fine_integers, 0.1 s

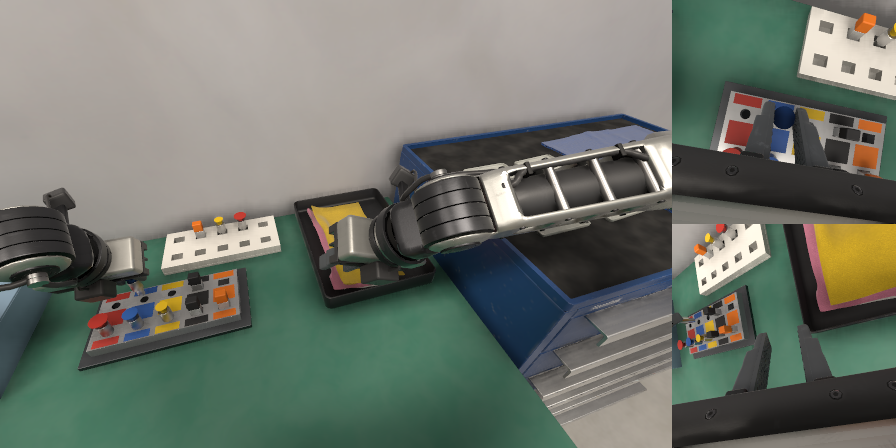R 411 -139 130, 56 32 -76, -5 -91 -42, 29. L 538 171 85, 54 -3 -84, -5 -100 0, 20. Base. Head -20 40. Camera 120 -29 465, 72 -26 -64, -34 -94 0
41096,-13866,13038,-26142,2429,-7864,2906,53807,17064,8477,29970,-810,8878,2003,0,0,0,-3501,6976

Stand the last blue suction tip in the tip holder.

41088,-13851,13018,-26145,2431,-7865,2906,53534,17167,8271,29981,-813,8842,0,-6,-3,-3,-3501,6976
